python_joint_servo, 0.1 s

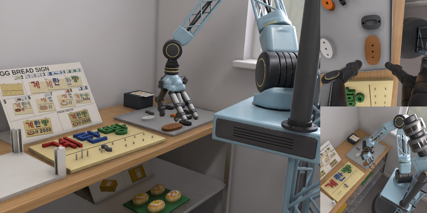R joints 53 36 50 130 -50 36 -133, 539 -95 75, 0 1 -100, -97 22 0, 64, tips 0 -45 176, 30 125 157, 0 43 178, -30 122 159. Torso joints 531. Camera -266 1140 490, 55 -80 -25, -82 -58 3
arm.servo_j([0.931, 0.632, 0.871, 2.261, -0.866, 0.624, -2.324])
arm.gripper.move(0.064)
arm.move_thumb(0.000, -0.045, 0.176)
arm.move_index(0.030, 0.125, 0.157)
arm.move_middle(0.000, 0.043, 0.178)
arm.move_ring(-0.030, 0.122, 0.159)
torso.move(0.531)

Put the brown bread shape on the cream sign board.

arm.servo_j([0.950, 0.663, 0.847, 2.252, -0.917, 0.621, -2.383])
arm.gripper.move(0.065)
arm.move_index(0.030, 0.124, 0.157)
arm.move_ring(-0.030, 0.126, 0.156)
